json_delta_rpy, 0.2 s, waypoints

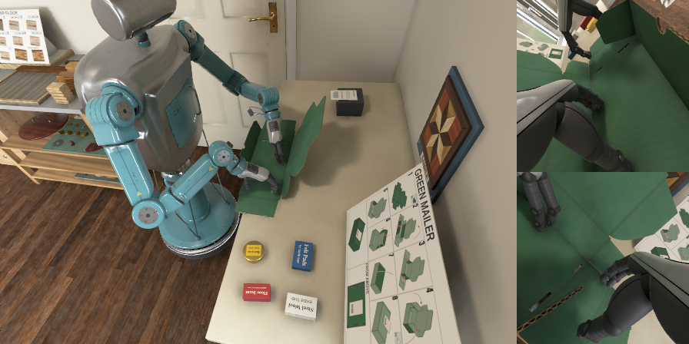R 457 -159 774, -1 4 -100, 99 10 -1, 74, tips 16 2 124, 21 92 125, 4 92 125. L 482 55 757, 14 6 -99, -33 94 1, 92, tips 16 7 124, 21 -100 125, 4 -101 125. Base. Camera 666 -751 1561, -22 63 -74, 97 23 -10

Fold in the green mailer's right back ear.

{"right": {"position": {"x": 6.5, "y": -49.1, "z": 10.6}, "rotation": {"roll": 4.4, "pitch": 0.8, "yaw": 11.9}, "grip": 0.78, "thumb": {"thumb_x": -0.5, "thumb_y": -0.5, "thumb_z": -0.2}, "index": {"index_x": -0.2, "index_y": -0.7, "index_z": -0.2}}, "left": {"position": {"x": -4.6, "y": 6.0, "z": -13.8}, "rotation": {"roll": 3.3, "pitch": 1.7, "yaw": -0.3}, "grip": 0.80, "thumb": {"thumb_x": -0.6, "thumb_y": 0.0, "thumb_z": 0.0}, "index": {"index_x": 3.0, "index_y": 18.5, "index_z": 2.2}, "middle": {"middle_x": 0.0, "middle_y": 1.0, "middle_z": 0.0}}}
